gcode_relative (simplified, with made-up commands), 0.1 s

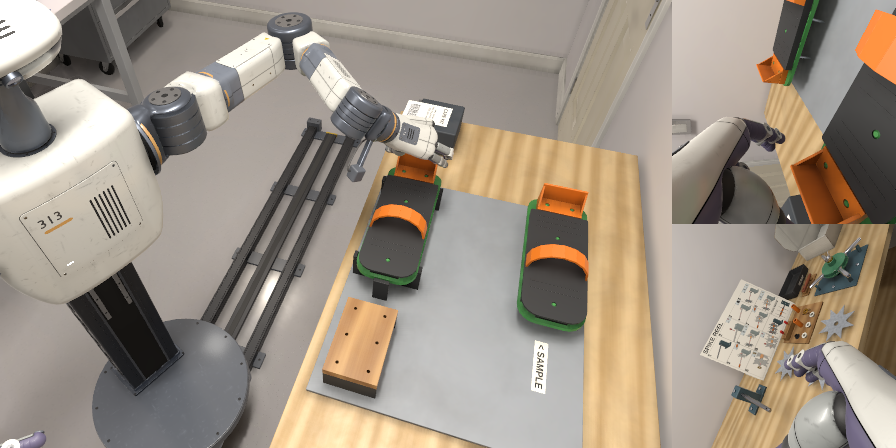R 485 -255 328, 64 74 -20, 69 -67 -29, 96, tips 15 -12 123, 21 106 124, 4 106 125, -13 107 122, -28 104 102. L 378 575 156, -25 57 -78, -91 -41 0, 96, tips 15 13 123, 24 -106 124, 7 -107 125, -10 -40 64, -21 -39 57. Base. Camera 788 -139 880, -43 48 -76, 75 66 -1

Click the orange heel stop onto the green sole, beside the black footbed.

T2 G91 G1 X1.5 Y-3.4 Z19.8 A-3.3 B-1.5 C0.1 S96.0
T2 M100 (ring) 0.1 -0.1 1.2
